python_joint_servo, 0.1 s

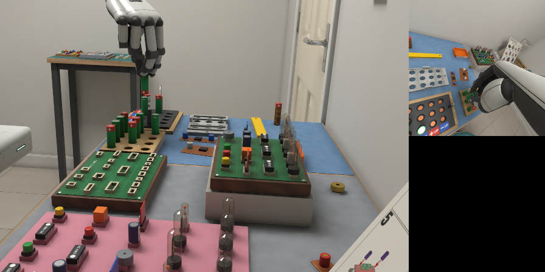R joints -24 -8 114 -61 76 63, 534 82 172, 1 -1 -100, 71 -71 2, 8, tips 22 51 176, 33 82 177, 9 80 178, -14 61 80, -31 59 72. Torso joints 366. Base. Camera 769 -942 338, -8 95 -31, 100 9 4
arm.servo_j([-0.426, -0.133, 1.996, -1.066, 1.321, 1.103])
arm.gripper.move(0.008)
arm.move_thumb(0.022, 0.051, 0.176)
arm.move_index(0.033, 0.082, 0.177)
arm.move_middle(0.009, 0.080, 0.178)
arm.move_ring(-0.014, 0.061, 0.080)
arm.move_little(-0.031, 0.059, 0.072)
torso.move(0.366)
base.move(0.000, 0.000, 0.000)

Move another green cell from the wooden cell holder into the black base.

arm.servo_j([-0.532, -0.067, 1.927, -1.085, 1.400, 1.153])
arm.gripper.move(0.000)
arm.move_thumb(0.022, 0.060, 0.174)
arm.move_index(0.032, 0.077, 0.176)
arm.move_middle(0.009, 0.075, 0.176)
arm.move_ring(-0.015, 0.062, 0.079)
arm.move_little(-0.030, 0.059, 0.073)
